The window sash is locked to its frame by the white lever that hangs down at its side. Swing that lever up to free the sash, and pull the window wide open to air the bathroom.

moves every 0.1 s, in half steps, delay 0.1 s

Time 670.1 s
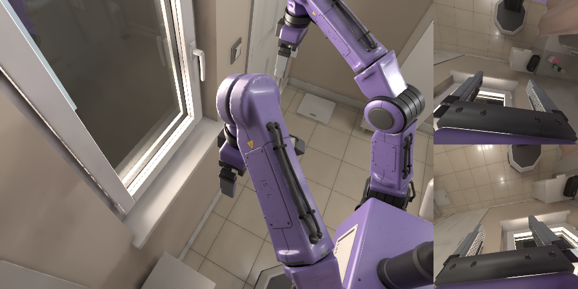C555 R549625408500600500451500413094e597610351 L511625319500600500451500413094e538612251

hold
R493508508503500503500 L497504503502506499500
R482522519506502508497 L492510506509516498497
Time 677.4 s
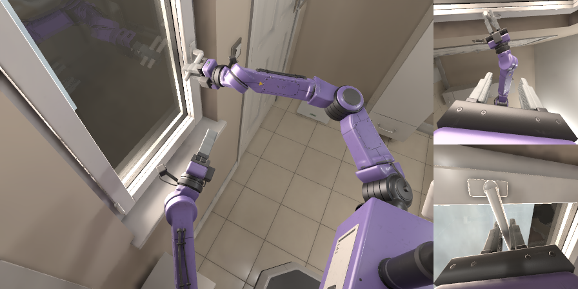C555 R471652437418527550532595502019e597653397 L494651364535480592520406472057e490694237

R492464499465502523500
R500474497478504518500
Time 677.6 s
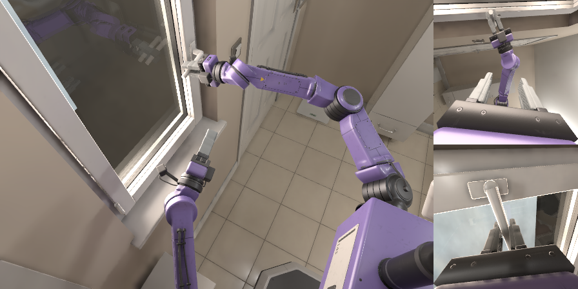C555 R471649436416528547526596490019e597654397 L494651364535480592520406472057e490694237

R514480491489508512500
R535486477493514508500
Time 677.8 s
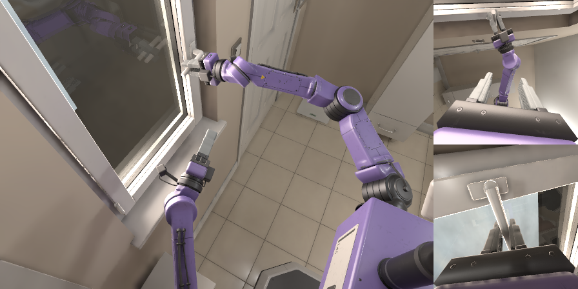C555 R471648436416527546523596485019e597654397 L494651364535480592520406472057e490694237

R558486458495520507500
R585486436497526505500
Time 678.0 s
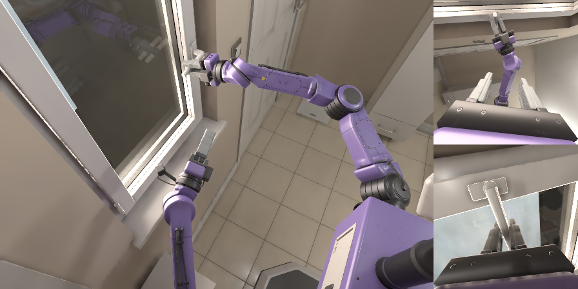C555 R472648435417527549522596484019e599653397 L493652365535480592519406472057e490694237

R601486421497530505500
R605486410497532505500
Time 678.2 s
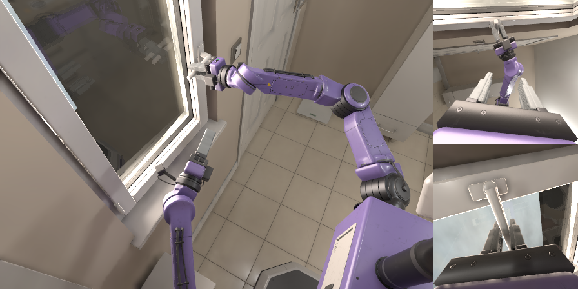C555 R479648431421527555520596483019e603653398 L493651365535480592520406472057e490694237

R601488405497534505500
R595488402497534505500
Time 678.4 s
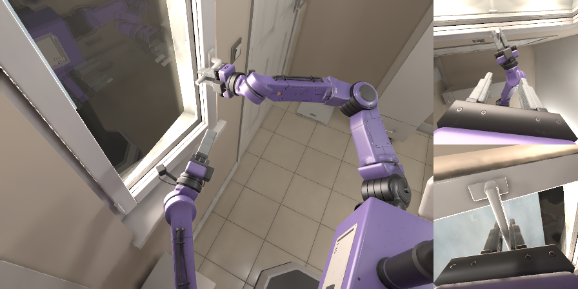C555 R487648424426527561519596481019e609651399 L494651364535480592520406472057e490694237

R589490400497534505500
R578490406497530505500
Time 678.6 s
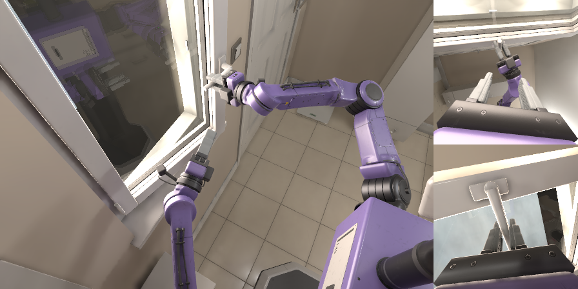C555 R494648417432526568517596479019e612649398 L494651364535480592520406472057e490694237

R563490416497526505500
R545490435497518505500
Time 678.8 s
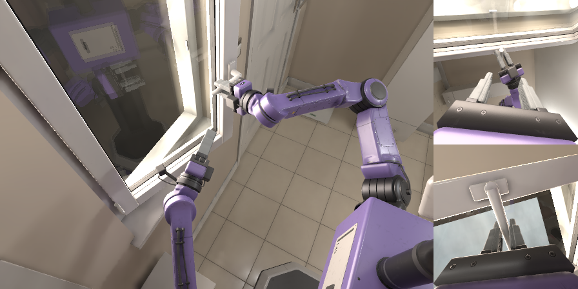C555 R501648410437526573515596478019e613647397 L494651364535480592520406472057e490694237

R530492455499512506531
R515492475499508506500
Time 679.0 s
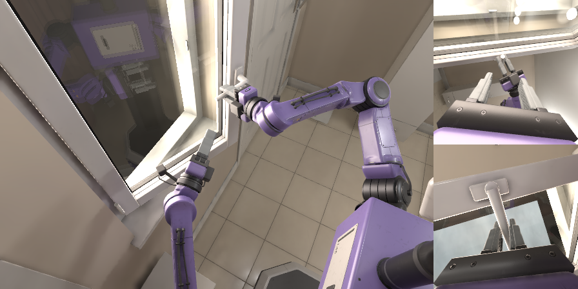C555 R504647405441527576514596477019e613644396 L494651364535480592520406472057e490694237

hold
R503502495
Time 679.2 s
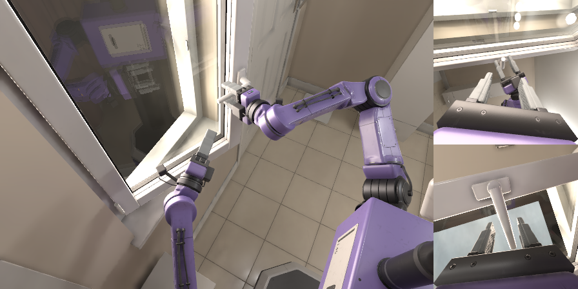C555 R505646403442525578511597477050e613642395 L494651364535480592520406472057e490694237

R502502499
hold
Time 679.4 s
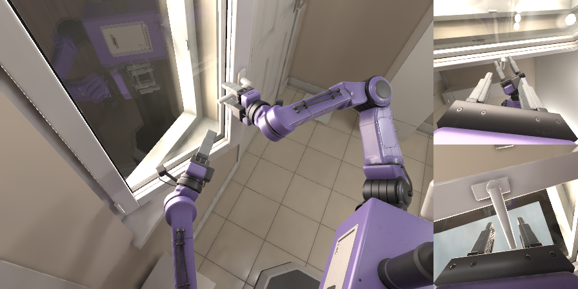C555 R506646402443525578511597477050e613642395 L494651364535480592520406472057e490694237

hold
hold
hold
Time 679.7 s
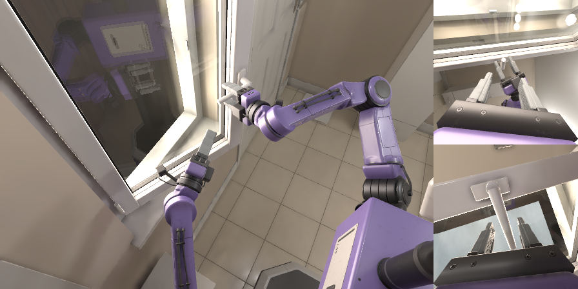C555 R506647402443525578511597476050e613642395 L494651364535480592520406472057e490694237

hold
R511496486500500500506 L506498511
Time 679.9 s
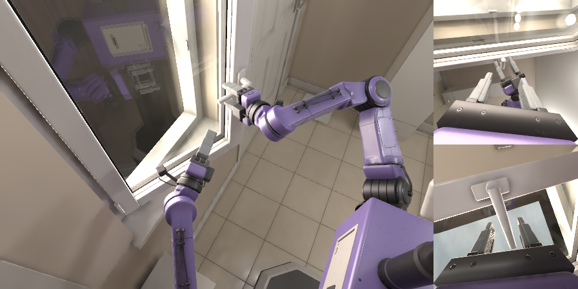C555 R506647402442525578511597476050e613642395 L494651364535480592520406472057e490694237

R526490471 L510494522496500498500
R553480454 L520490543495500497500
